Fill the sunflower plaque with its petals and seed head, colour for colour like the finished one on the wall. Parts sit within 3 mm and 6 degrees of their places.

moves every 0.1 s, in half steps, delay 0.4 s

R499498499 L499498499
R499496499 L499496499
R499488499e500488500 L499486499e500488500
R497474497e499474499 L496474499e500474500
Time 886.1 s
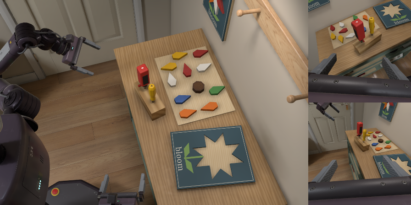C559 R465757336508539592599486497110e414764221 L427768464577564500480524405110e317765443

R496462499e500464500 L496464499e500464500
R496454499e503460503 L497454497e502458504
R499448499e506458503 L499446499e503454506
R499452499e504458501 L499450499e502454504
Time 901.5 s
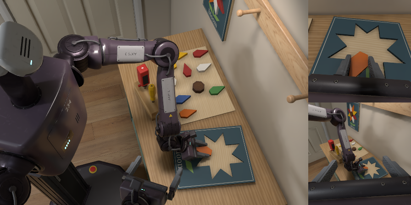C559 R494714330538539584593486465110e409721238 L542828386579562507508500400041e496720434

L497470500
L496448504500500500507
L495428514
L493416529
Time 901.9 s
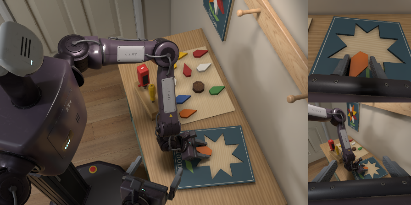C559 R494714330538539584593486465110e409721238 L542828386578562507508500400049e496720434

L488412546500502500500
L483418563501504499500e471434579
L478428577501504499500e450440593
L475442583500504500500e433450599
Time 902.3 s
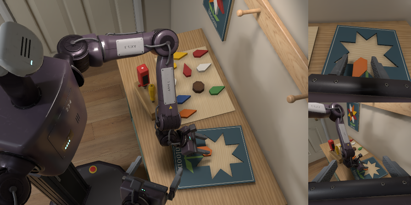C559 R494714330538539584593486465110e409721238 L541815388578562507508500400056e496714441

L475458580e411486608
L476466576499504499500e385520606
L474472585500506500500e362530602
L473472594501506499500e343528587
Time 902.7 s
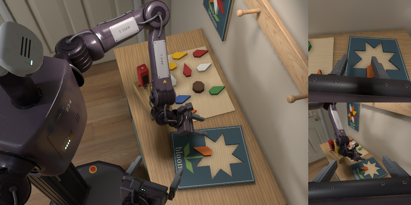C559 R494714330538539584593486465110e409721238 L537798403579562505506501400056e488700459

L470476600500506497500e337520567
L469482602499506499500e350504541
Re503498500 L467490606500506500500e378478520
L469494605501506499500e404460507
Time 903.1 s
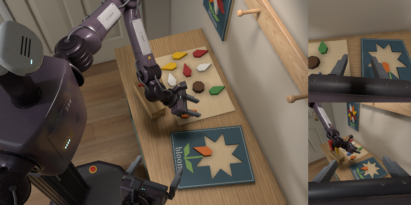C559 R494714330538539584593486465110e409721238 L532791420578562502502500400056e463701483

L470498603501504499500e426462497
L471504602500504500500
L470510603500506500500
L469514602500506500500
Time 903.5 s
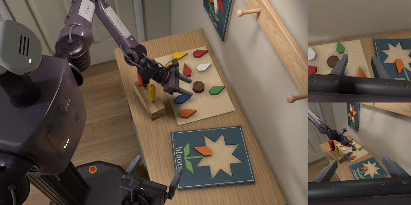C559 R494714330538539584593486465110e409721238 L525788443579562498497500400056e430702493

L467522600500504500500e473494494
L470530597500504500500
L471538593500506500500
L471548590500506500500
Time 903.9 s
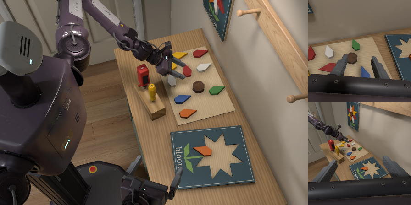C559 R494714330538539584593486465110e409721238 L519789466579562495493500400056e415694492

L475558580e531526507
L477570572500502500500e544540508
L484564553501502499500e585528508
L491552530e623516502
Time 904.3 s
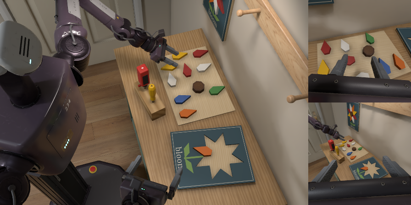C559 R494714330538539584593486465110e409721238 L513797487578562491489500401056e412693491

L493546513
L494544503500502500500
L496540499
L496528499
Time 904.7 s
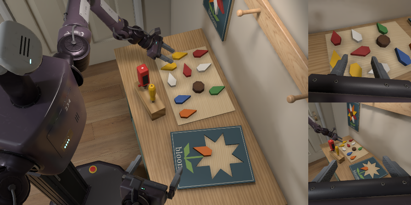C559 R494714330538539584593486465110e409721238 L509811502578561490487500401056e424699493

L496512499
hold
hold
hold
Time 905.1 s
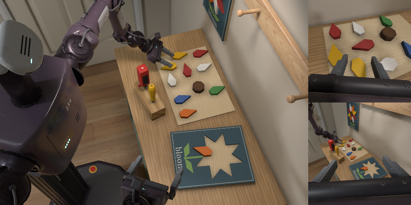C559 R494714330538539584593486465110e409721238 L508821503578562488485500401056e447706490

hold
hold
hold
hold
hold
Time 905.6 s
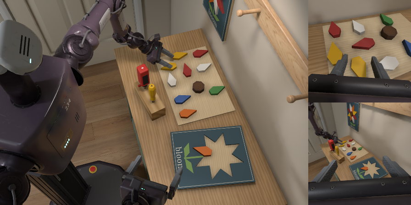C559 R494714330538539584593486465110e409721238 L508821503578561489486500401056e449708489

L497496497
hold
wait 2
L500512497500498500500
L500524497e521528489
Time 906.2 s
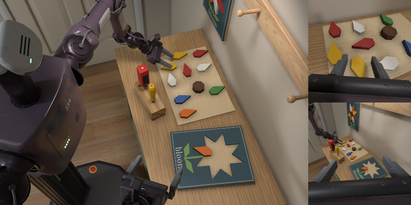C559 R494714330538539584593486465110e409721238 L508821503578561489486500401056e449708489

L501528499e515532489
L500524500500498500460
L496518499500498500460
L497512497501500499460
hold
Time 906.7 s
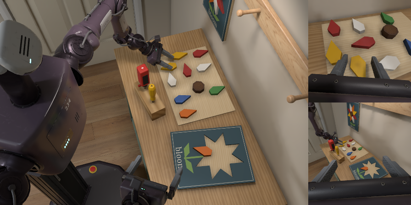C559 R494714330538539584593486465110e409721238 L508824502578562489487500401056e451711488

L499500499500500500500
L497498500500500500460
L497498500500500500490
L499498499500500500490
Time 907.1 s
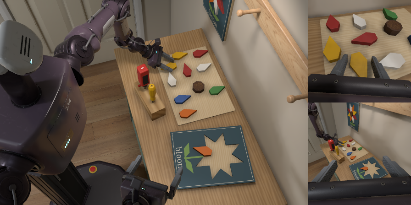C559 R494714330538539584593486465110e409721238 L508829502578562490487500401056e453716486

L499498499500500500490
hold
hold
hold
hold
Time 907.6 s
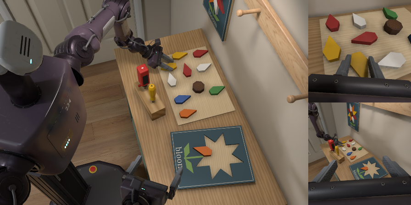C559 R494714330538539584593486465110e409721238 L509829502578562490487500401041e453716486

hold
L497482500
L500464497
L504450481500506500500
L511442459500514500500
Re506500500 L521448433500524500500e462448514
L530460411500532500500
L533470397500538500500
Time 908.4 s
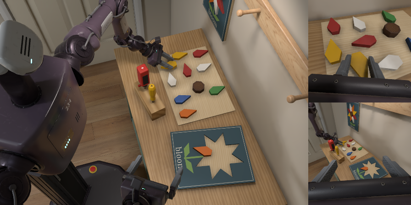C559 R494714330538539584593486465110e409721238 L509824502578562490487500401041e451712487

L538474397499536499500
L536482400500536500500
L533486397500536500500
L533488397499536501500
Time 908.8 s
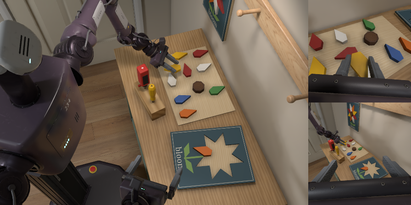C559 R494714330538539584593486465110e409721238 L514814486575562475468501405041e443701491

L533490397499536501500
L534492398500536500500
L533496400500536500500
L531498401500536500500
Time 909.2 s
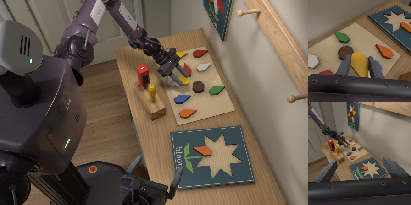C559 R494714330538539584593486465110e409721238 L522811464565562456444500417041e443699491

L531498401500534500500
L531500401501534499500
L531502401500536500500
L533506402500534500500
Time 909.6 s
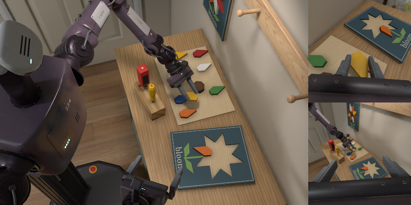C559 R494714330538539584593486465110e409721238 L530810441550561439423500436041e448704489

L533508402500534500500e576534447
L530512403500534500500
L530514408501532499500
L522524423503528500500
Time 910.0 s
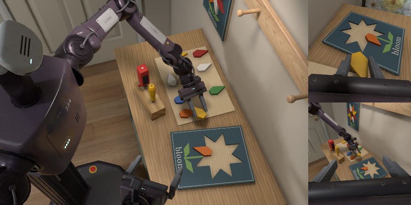C559 R494714330538539584593486465110e409721238 L538811420532561428409500459041e459712484

L517528440501522499500
L510532466500512500500
L502530489
L499518499
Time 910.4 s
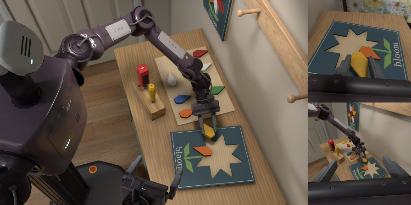C559 R494714330538539584593486465110e409721238 L545815399513561422401500483041e475720471

hold
hold
hold
hold
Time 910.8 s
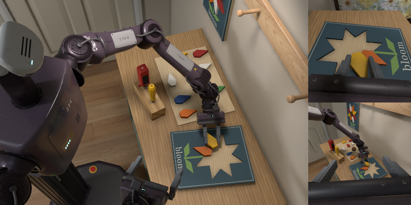C559 R494714330538539584593486465110e409721238 L547822392506562421400500491041e482725460

L497498500
hold
hold
hold
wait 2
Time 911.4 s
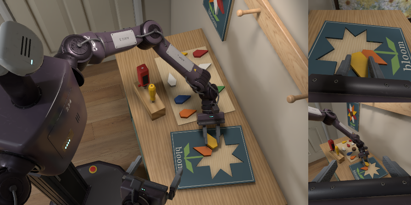C559 R494714330538539584593486465110e409721238 L547822392507562421400500491041e482726460

L499498501
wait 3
L499500499
L499504499
L497506500
L497506500
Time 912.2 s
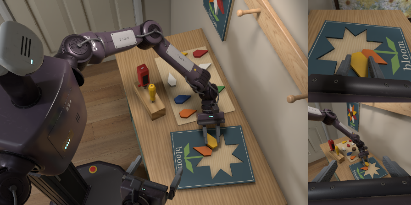C559 R494714330538539584593486465110e409721238 L547822393507562421400500491041e482726460

L497508497
L497508494
L497508494
L499508499
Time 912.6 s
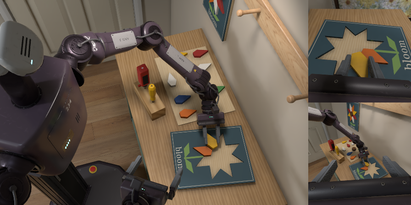C559 R494714330538539584593486465110e409721238 L548823393507561421400500491041e482727459

L497508500
L494506503
L494504503
L497504503
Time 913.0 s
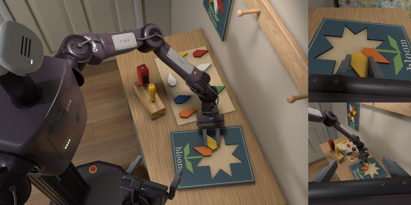C559 R494714330538539584593486465110e409721238 L548826392507561421400500491041e483728458

L497504500
L497502500
hold
hold
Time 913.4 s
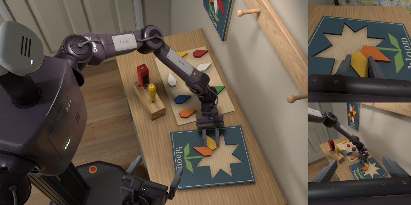C559 R494714330538539584593486465110e409721238 L547827393507561421400500491041e483729457

L497502500500500500510
L497502500500500500508
hold
hold
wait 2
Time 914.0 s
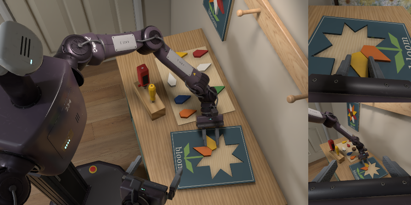C559 R494714330538539584593486465110e409721238 L547827393507561421400500491041e483730457

L497486500
L496468502
L492452512501498499500
L483444533503494500500
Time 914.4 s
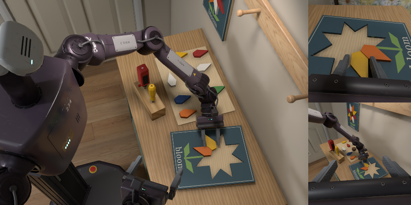C559 R494714330538539584593486465110e409721238 L547828393507561421400500491049e483730456

L471446558501490501507
L462456577501486501500
L457468588503486500500
L457476591503486500500
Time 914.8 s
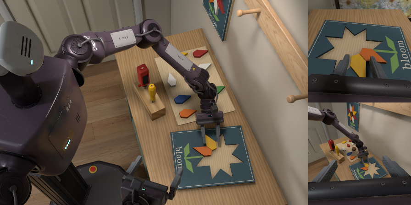C559 R494714330538539584593486465110e409721238 L546821394508562422401501490049e481726461

L456484592504484501500
L454488591503484503500
L456490592503484503500
L456494592504484501500
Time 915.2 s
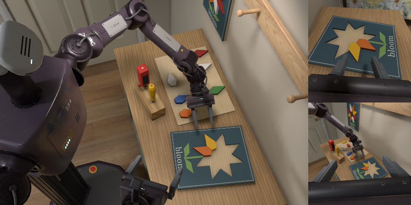C559 R494714330538539584593486465110e409721238 L538812412516564425402501479056e470716476

L456496592503484500500
L453500592501484501500
L454504594503484503500
L457506594504484501500
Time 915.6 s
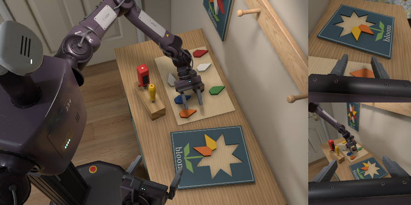C559 R494714330538539584593486465110e409721238 L529810433525566429406500467056e456708486

L456510592504484501500
L454514591504484501500
L458522584503484503500
L466528569501488501500
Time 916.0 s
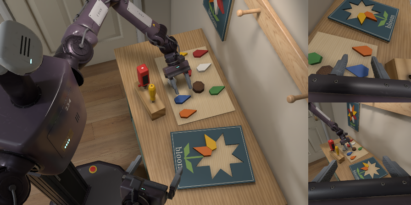C559 R494714330538539584593486465110e409721238 L519810454532568434410500456056e446702490

L475534548501492501500
L488534522
L496526504501498499500
L499512499
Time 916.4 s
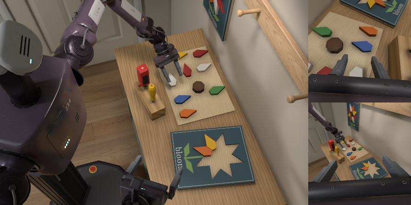C559 R494714330538539584593486465110e409721238 L510815473539570440416500445056e442699491

hold
hold
hold
hold
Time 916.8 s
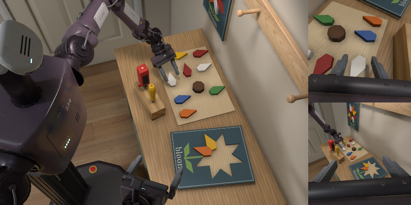C559 R494714330538539584593486465110e409721238 L508821478540571442418500443056e446704490

L499498499
hold
hold
L497512500
L500526500
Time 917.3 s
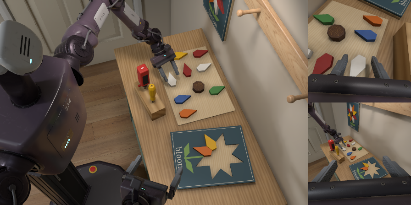C559 R494714330538539584593486465110e409721238 L508821478541571442418500443056e447705490

L500528500499500501500
L499526501499500501460
L497520500500500500460
L497512497501500499460
L497504497501500499460
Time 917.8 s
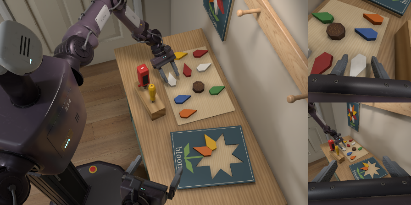C559 R494714330538539584593486465110e409721238 L508824478541571442418500443056e449708489

L497500497500500500460
hold
hold
L497500500
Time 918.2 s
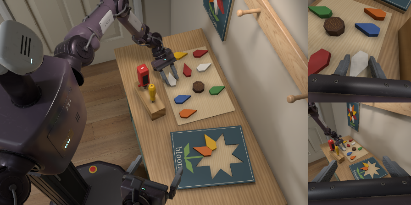C559 R494714330538539584593486465110e409721238 L508829478540571442418500443041e452713487

hold
hold
L499482501
L500462500
L500440494500496500500
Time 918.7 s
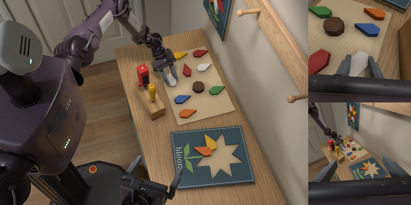C559 R494714330538539584593486465110e409721238 L508829478540571442418500443041e452713487

L501424484500492500500
L506414470500488500500
L512410454500480500500
L519418438500470500500e431446504
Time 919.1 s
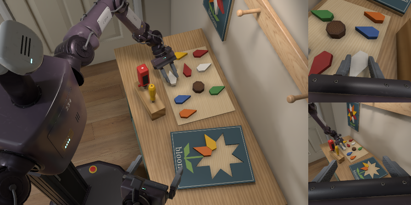C559 R494714330538539584593486465110e409721238 L509824478540571442418500443041e450709488

L523428428500464500500e439464501
L525440420499460499500
L528450417499458499500
L529462413500456500500
